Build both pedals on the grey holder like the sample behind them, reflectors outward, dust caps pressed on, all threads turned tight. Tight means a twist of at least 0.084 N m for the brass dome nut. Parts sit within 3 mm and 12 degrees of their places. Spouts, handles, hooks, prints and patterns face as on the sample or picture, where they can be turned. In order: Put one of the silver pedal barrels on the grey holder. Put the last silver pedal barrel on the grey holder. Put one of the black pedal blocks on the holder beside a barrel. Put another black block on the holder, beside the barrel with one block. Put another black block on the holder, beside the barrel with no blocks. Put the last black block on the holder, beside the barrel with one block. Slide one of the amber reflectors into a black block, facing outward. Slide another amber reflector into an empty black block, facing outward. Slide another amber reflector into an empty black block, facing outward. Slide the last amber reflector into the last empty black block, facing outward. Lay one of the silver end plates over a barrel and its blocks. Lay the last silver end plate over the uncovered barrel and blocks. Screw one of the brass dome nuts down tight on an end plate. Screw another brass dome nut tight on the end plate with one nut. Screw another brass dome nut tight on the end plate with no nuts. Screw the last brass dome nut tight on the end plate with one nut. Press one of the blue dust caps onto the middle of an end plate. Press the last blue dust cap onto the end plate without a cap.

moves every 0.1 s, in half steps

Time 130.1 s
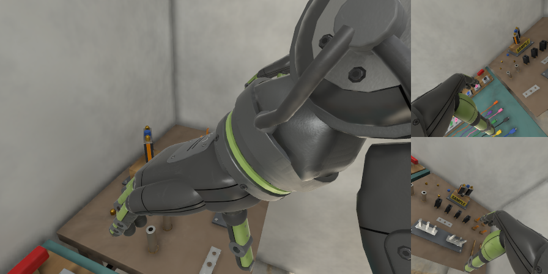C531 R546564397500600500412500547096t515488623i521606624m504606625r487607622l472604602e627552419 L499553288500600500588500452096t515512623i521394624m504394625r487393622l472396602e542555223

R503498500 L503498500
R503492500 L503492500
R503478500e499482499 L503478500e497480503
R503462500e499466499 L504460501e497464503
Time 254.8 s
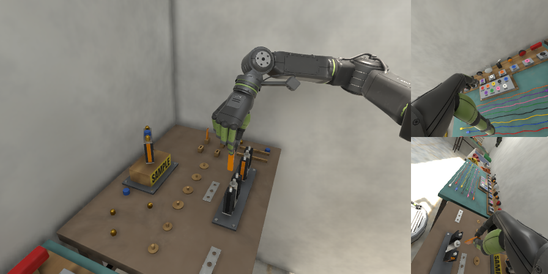C531 R521583368497600494445493417000t515538624i517552625m506545563r490542556l478542551e607544402 L467541207500600500599500484096t515512623i521394624m504394625r487393622l472396602e528543160

R498516435499480501500
R500522459500490500500
R502522480
R503514494
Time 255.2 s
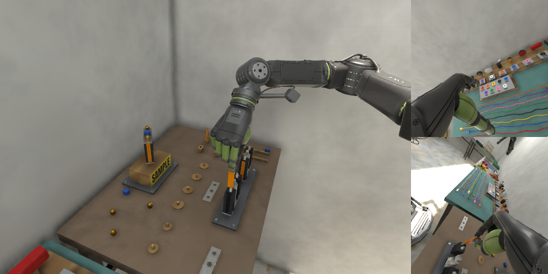C531 R521588358497600494453493412000t515538624i517552625m506545563r490542556l478542551e603544402 L467541207500600500599500484096t515512623i521394624m504394625r487393622l472396602e529543160

hold
hold
Rt502509497r500501500
hold
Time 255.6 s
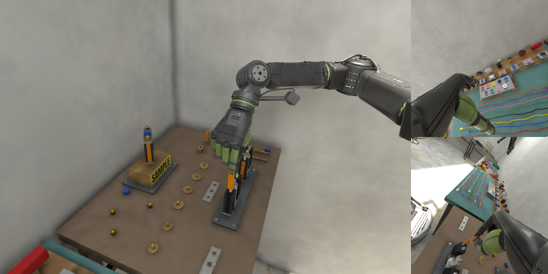C531 R521589358497600494453493412000t515538624i517552625m506545563r490543556l478542551e603544402 L467541207500600500599500484096t515512623i521394624m504394625r487393622l472396602e529543160

hold
hold
hold
R503498500
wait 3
R501502499503502500500
R501506499507508498500
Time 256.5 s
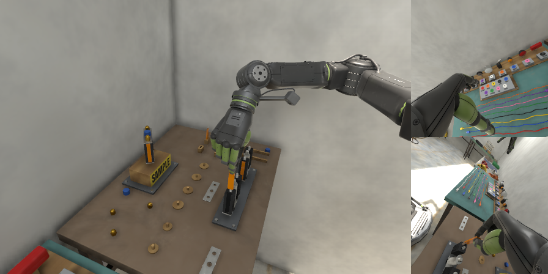C531 R521589358497600494453493412000t515538624i517552625m506545563r490543556l478542551e604544402 L467541207500600500599500484096t515512623i521394624m504394625r487393622l472396602e528543160

R503508497508508500500
R503508497
R501508499500502500500
R501510499
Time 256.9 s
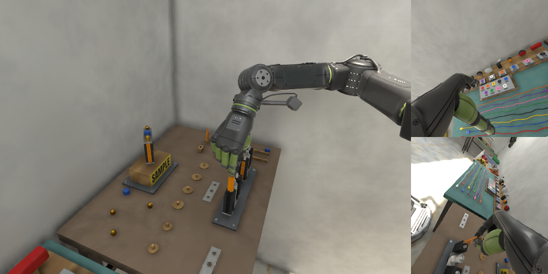C531 R521591358497600498449497414000t515538624i517552625m506545563r490543556l478542551e604544402 L467541207500600500599500484096t515512623i521394624m504394625r487393622l472396602e528543160

R501510499
R501510499
R503508500
R503508500
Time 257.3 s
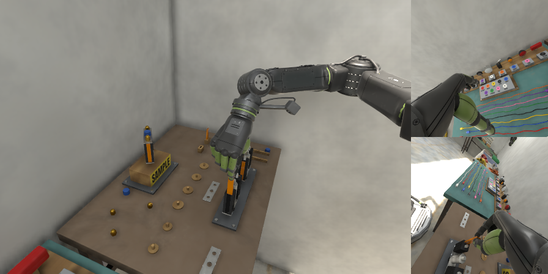C531 R521594358497600498449497414000t515538624i517552625m506545563r490543556l478542551e604545402 L467541207500600500599500484096t515512623i521394624m504394625r487393622l472396602e528543160

R503510500
R501508499
R501504499
hold
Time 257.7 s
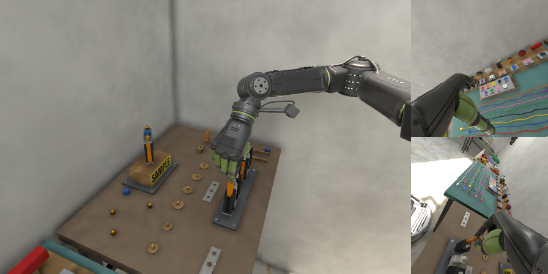C531 R521596358497600498449497414000t515538624i517552625m506545563r490543556l478542551e604545402 L467541207500600500599500484096t515512623i521394624m504394625r487393622l472396602e529543160

hold
hold
R501514499
R501530499
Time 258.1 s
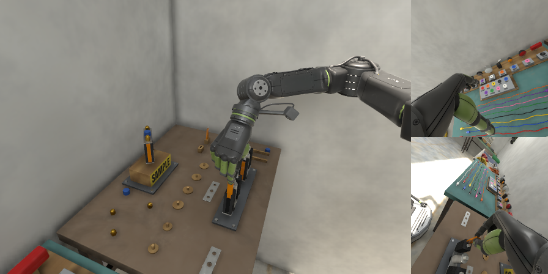C531 R521598358497600498449497414000t515538624i517552625m506545563r490543556l478542551e604545402 L467541207500600500599500484096t515512623i521394624m504394625r487393622l472396602e529543160

R501534499501500501500
R501528499
R503516497t503510497
hold
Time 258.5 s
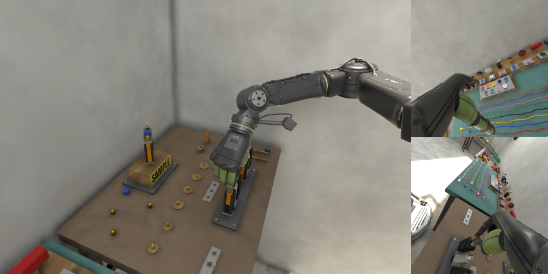C531 R521603358497600498449497414000t516538624i517552625m506545563r490543556l478542551e603546402 L467541207500600500599500484096t515512623i521394624m504394625r487393622l472396602e529543160

hold
hold
Rt501505498i500495498
Rt499500500i500499500
Rt500498500i500502500
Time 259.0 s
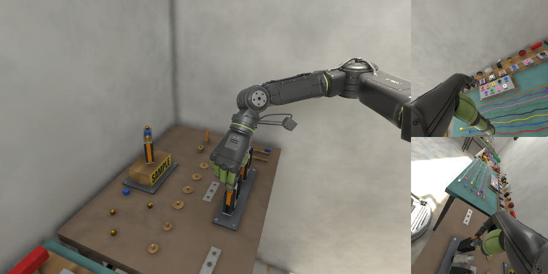C531 R521603358497600498449497414000t516537624i517553625m506545563r490543556l478542551e604546402 L467541207500600500599500484096t515512623i521394624m504394625r487393622l472396602e529543160

Rt500496500i500504500
Rt500493500i499509500m500500502r500499502l500499501
Ri499509500m500499505r500498504l501497503
Rt500497500i499506500m500499503r500499503l500499504
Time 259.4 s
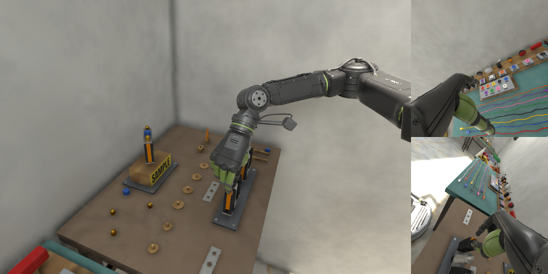C531 R521603358497600498449497414007t515531624i516561625m506544566r490542558l478540552e604546402 L467541207500600500599500484096t515512623i521394624m504394625r487393622l472396602e529543160

Rm500499506r500499506l500499503
Rm500500505l500499505
Rm500500505r500499505
Rr500500502l501500504
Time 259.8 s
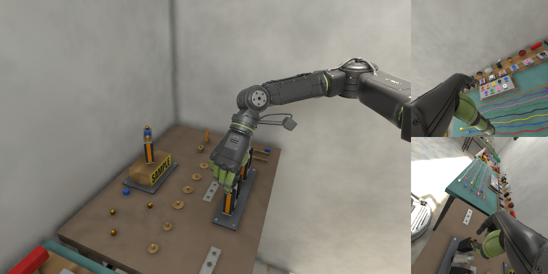C531 R521603358497600498449497414008t515530624i516563625m506543572r490540564l478539558e604546402 L467541207500600500599500484096t515512623i521394624m504394625r487393622l472396602e529543160

Rm500500502r500500502
R501488501500502500500
R502472504500506500500m500500501
R500460517500512500500
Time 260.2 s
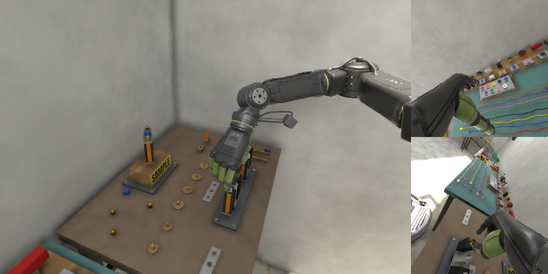C531 R520601359497600498447497415008t515530624i516563625m506543574r490540566l479539560e604546402 L467541207500600500599500484096t515512623i521394624m504394625r487393622l472396602e529543160

R498454537500522500500
R493456560500530500500
R492468578499534499500
R491478588499536499500
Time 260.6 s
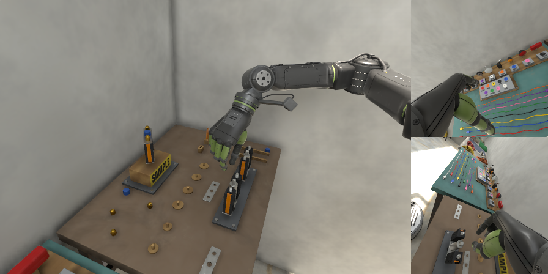C531 R519593370497600498431497428008t515530624i516563625m506543574r490540566l479539560e609543402 L467541207500600500599500484096t515512623i521394624m504394625r487393622l472396602e529543160

R491486594500536500500
R490494592500536500500
R491498591501536499500
R491500591501536499500
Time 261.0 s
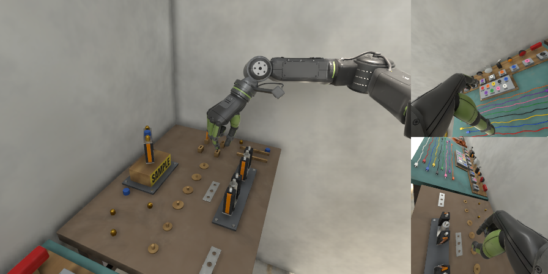C531 R516591391497600498414497449008t515530624i516563625m506543574r490540566l479539560e612542401 L467541207500600500599500484096t515512623i521394624m504394625r487393622l472396602e528543160

R491502591500536500500
R491506591500536500500
R491508591501536499500
R491510591501536499500
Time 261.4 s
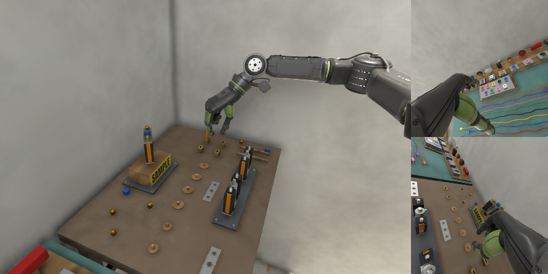C531 R513593411498600498404498474008t515530624i516563625m506543574r490540566l479539560e610543402 L467541207500600500599500484096t515512623i521394624m504394625r487393622l472396602e528543160

R491512588503536500500
R491514588503536500500
R491516588501536499500
R491520588500536500500
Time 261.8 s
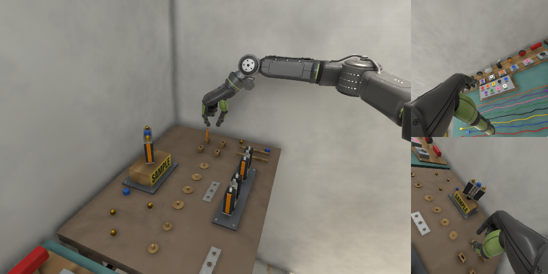C531 R511596430499600499400499501008t515530624i516563625m506543574r490540566l479539560e604545402 L467540207500600500599500484096t515512623i521394624m504394625r487393622l472396602e528543160

R490524587500536500500e456508500
R491528585503536500500
R490528584503536500500
R494536574501530499500
